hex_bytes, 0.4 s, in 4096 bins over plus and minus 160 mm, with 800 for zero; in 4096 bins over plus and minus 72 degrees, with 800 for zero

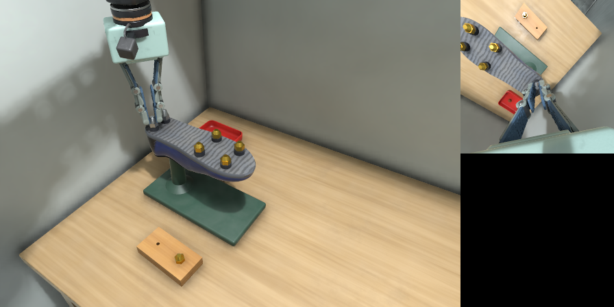R -162 363 563, 0 100 1, -94 0 -33, 12. Base. Camera 580, -1 64 77, 100 1 0

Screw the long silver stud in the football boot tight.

80080080080C7FD796DC9800800800
